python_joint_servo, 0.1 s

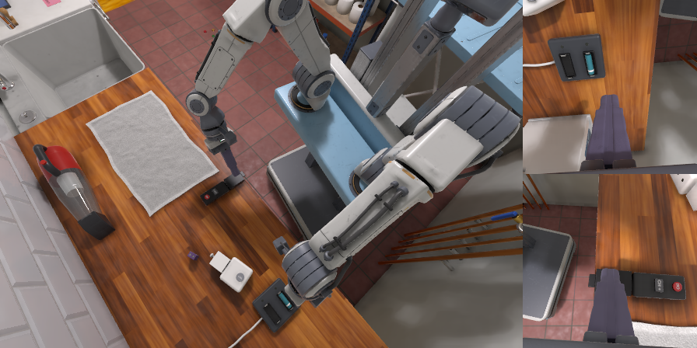R joints 1 23 121 47 52 46, 625 -51 858, -7 57 -82, 99 14 2, 0. L joints 14 11 109 -18 59 97, 627 335 944, -5 26 -96, -98 -20 -1, 0. Torso joints 582. Camera 723 237 1578, -22 -31 -93, -88 47 5
right.servo_j([0.013, 0.402, 2.110, 0.812, 0.907, 0.808])
right.gripper.move(0.000)
left.servo_j([0.238, 0.199, 1.909, -0.311, 1.038, 1.692])
left.gripper.move(0.000)
torso.move(0.582)

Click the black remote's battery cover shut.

right.servo_j([0.018, 0.371, 2.126, 0.801, 0.919, 0.819])
right.gripper.move(0.040)
left.gripper.move(0.040)
